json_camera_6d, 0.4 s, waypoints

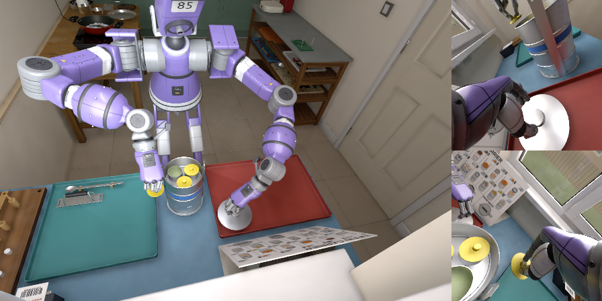R -229 119 755, -20 70 69, 42 69 -59, 2, tips 15 33 124, 16 57 125, 6 45 63, -10 43 56. L 45 219 909, -10 68 73, 85 -32 41, 52, tips 15 -14 124, 24 -81 125, 6 -80 125, -10 -40 67. Base. Camera 879, 10 -68 -73
{"right": {"position": [-0.229, 0.119, 0.755], "rotation": [0.888, -0.170, 0.428, 0.416, 0.693, -0.589], "gripper": 0.002, "thumb": [0.015, 0.033, 0.124], "index": [0.016, 0.057, 0.125], "middle": [0.006, 0.045, 0.063], "ring": [-0.010, 0.043, 0.056]}, "left": {"position": [0.045, 0.219, 0.909], "rotation": [-0.511, -0.664, 0.545, 0.854, -0.320, 0.410], "gripper": 0.052, "thumb": [0.015, -0.014, 0.124], "index": [0.024, -0.081, 0.125], "middle": [0.006, -0.080, 0.125], "ring": [-0.010, -0.040, 0.067]}, "base": [0.000, 0.000, 0.000]}

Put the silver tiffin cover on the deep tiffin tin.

{"right": {"position": [-0.179, 0.060, 0.799], "rotation": [0.853, -0.230, 0.468, 0.487, 0.674, -0.556], "gripper": 0.000, "thumb": [0.017, 0.050, 0.118], "index": [0.019, 0.040, 0.119], "middle": [0.006, 0.045, 0.063], "ring": [-0.010, 0.043, 0.056]}, "left": {"position": [0.045, 0.219, 0.910], "rotation": [-0.510, -0.665, 0.545, 0.855, -0.320, 0.408], "gripper": 0.052, "thumb": [0.015, -0.013, 0.124], "index": [0.024, -0.080, 0.125], "middle": [0.006, -0.080, 0.125], "ring": [-0.010, -0.040, 0.067]}, "base": [0.000, 0.000, 0.000]}
